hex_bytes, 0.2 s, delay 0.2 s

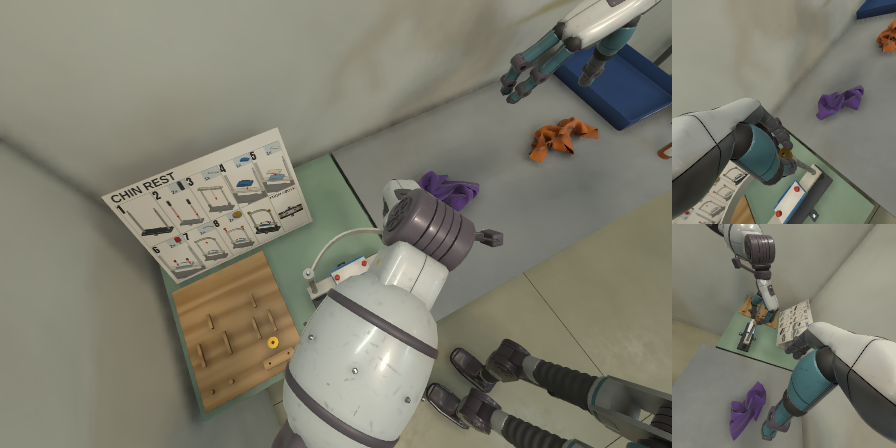R 376 401 446, 0 100 0, -98 0 -22, 119, tips 21 -14 152, 30 130 154, 6 130 155. L 115 572 244, -1 100 -6, 7 -6 -100, 14, tips 27 -39 153, 34 -74 154, 7 -73 154. Base. Camera 837, -2 91 40, 100 2 0

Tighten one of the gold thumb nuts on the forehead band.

8008008008008008000008008008008008008008008008007FC8078007FF7FB816FF67EE8047FE7FC8137F280A7EF810800800800
